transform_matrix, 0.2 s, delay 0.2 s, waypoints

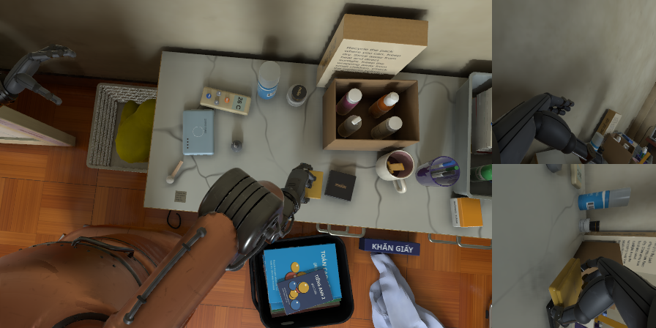R 380 -517 52, -3 -59 -80, 100 -5 0, 43, tips 13 3 103, 13 80 101, 5 38 53, -8 35 48. L 534 33 291, -15 -99 -7, -97 16 -18, 81, tips 13 10 103, 18 -89 104, 3 -89 105, -11 -90 102. Camera 296 -359 1079, 12 1 -99, 9 -100 0
right matrix: 0.042 0.999 -0.027 0.380 0.803 -0.050 -0.594 -0.517 -0.594 0.003 -0.804 0.052; gripper: 0.043; thumb: 0.013 0.003 0.103; index: 0.013 0.080 0.101; middle: 0.005 0.038 0.053; ring: -0.008 0.035 0.048
left matrix: -0.185 -0.971 -0.150 0.534 -0.037 0.159 -0.987 0.033 0.982 -0.177 -0.065 0.291; gripper: 0.081; thumb: 0.013 0.010 0.103; index: 0.018 -0.089 0.104; middle: 0.003 -0.089 0.105; ring: -0.011 -0.090 0.102

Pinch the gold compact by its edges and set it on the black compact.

right matrix: 0.132 0.987 -0.095 0.388 0.794 -0.163 -0.586 -0.605 -0.594 0.002 -0.805 0.032; gripper: 0.028; thumb: 0.013 0.016 0.102; index: 0.014 0.061 0.100; middle: 0.005 0.037 0.053
left matrix: -0.185 -0.971 -0.150 0.534 -0.037 0.159 -0.987 0.033 0.982 -0.177 -0.065 0.292
